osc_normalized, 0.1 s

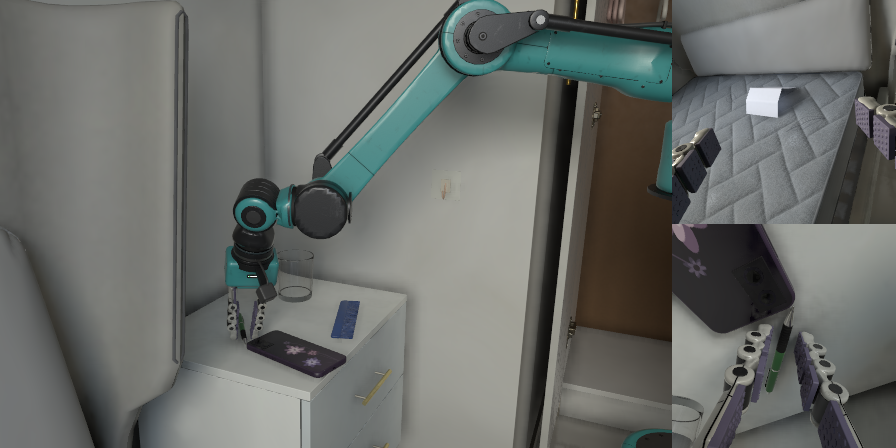R 206 -873 24, -21 -27 -94, 63 -77 8, 23. L 492 -123 396, 53 -79 -29, -84 -52 -14, 116. Camera 1027 -312 468, -88 -41 -25, -43 90 1

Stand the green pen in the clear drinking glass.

[0.000, 0.000, 0.000, 0.000, 0.000, 0.000, 0.87, 0.000, 0.000, 0.000, 0.000, 0.000, 0.000, -1.00]
